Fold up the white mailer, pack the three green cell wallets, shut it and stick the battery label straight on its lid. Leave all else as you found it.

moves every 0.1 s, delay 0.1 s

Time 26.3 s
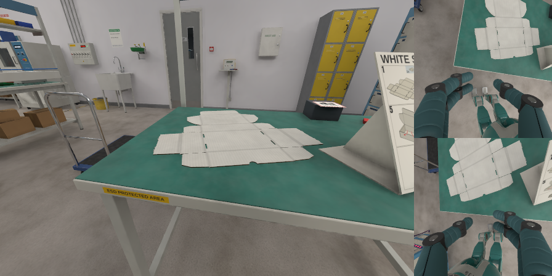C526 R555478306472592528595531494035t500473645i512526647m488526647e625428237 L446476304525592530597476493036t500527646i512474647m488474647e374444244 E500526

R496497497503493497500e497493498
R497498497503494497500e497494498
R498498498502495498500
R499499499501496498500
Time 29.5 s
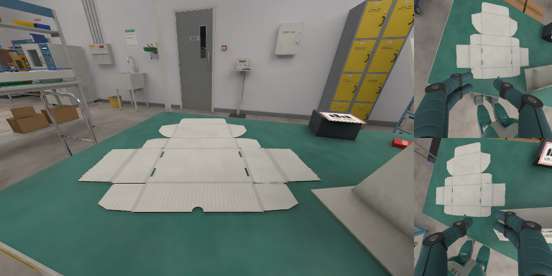C526 R554477305474592530597525509035t500473645i512526647m488526647e624425236 L446476304525592530597476493036t500527646i512474647m488474647e374444244 E500526

hold
hold
hold
hold
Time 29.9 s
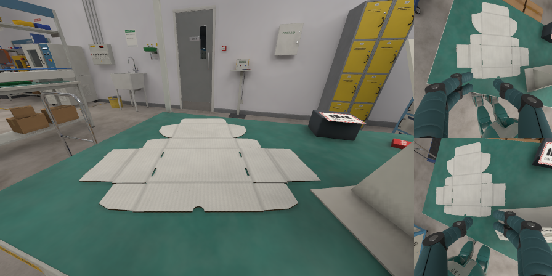C526 R554477305474592530597524509035t500473645i512526647m488526647e624425236 L446476304525592530597476493036t500527646i512474647m488474647e374444244 E500526

hold
hold
R496504512500500501500 L502504512500500499500
R493509526500499502500 L504509526500501498500
R488514541500499503500 L506515542500501497500
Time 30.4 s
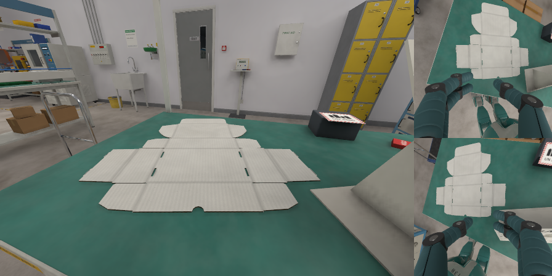C525 R553478308473592530596525509035t500473645i512526647m488526647e622425240 L446477307526592530597475493036t500527646i512474647m488474647e375445248 E500526

R485516552500499504500 L508518553500501496500
R482520561500498505500e471503544 L509521562500502495500
R481523566500498506500e468511548 L509525567501502494500
R482531564501498506500e468519548 L509533564501501494500
